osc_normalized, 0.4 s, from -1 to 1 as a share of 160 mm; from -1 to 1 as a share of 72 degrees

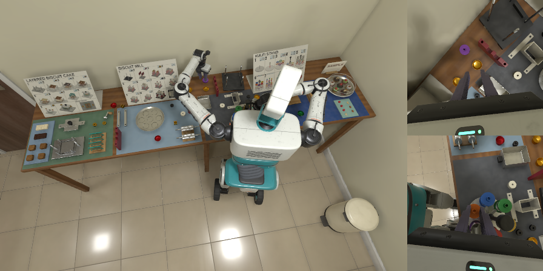R 279 75 925, 2 38 -93, 100 -5 0, 26. L 591 375 949, 15 -7 -99, -40 -91 1, 34. Base. Camera -494 247 2175, 45 6 -89, 10 -100 -2

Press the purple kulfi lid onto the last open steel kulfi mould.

[0.257, -0.505, 0.103, 0.001, -0.002, -0.138, 0.59, 0.543, -0.024, -0.218, -0.041, -0.125, 0.153, 0.48, 0.000, 0.000, 0.000]
